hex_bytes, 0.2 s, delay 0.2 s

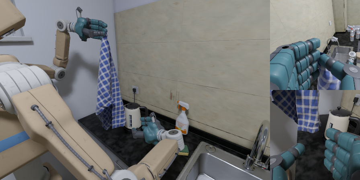R 16 491 670, -56 31 77, 81 1 59, 50, tips 0 -39 180, 43 37 183, 14 37 183, -14 37 183, -43 37 183. L -190 -65 865, 96 20 -18, -23 25 -94, 0, tips 0 23 176, 43 2 181, 14 2 181, -14 2 181, -43 2 181. Camera 1515, -1 34 94, 100 3 0

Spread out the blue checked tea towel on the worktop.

800800800800800800AE3800800800800800800800800800800800800800800800800800800800800800FFF800800800800800800800800800800800800800800800
